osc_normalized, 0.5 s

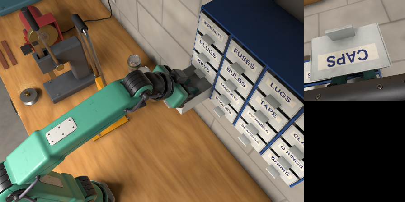R 412 0 498, 75 0 -66, 0 100 0, 27. Camera 88 -299 1146, 28 43 -86, 83 -56 -1

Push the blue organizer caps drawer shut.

[-0.402, 0.000, 0.267, -0.002, -0.109, 0.004, 1.00]
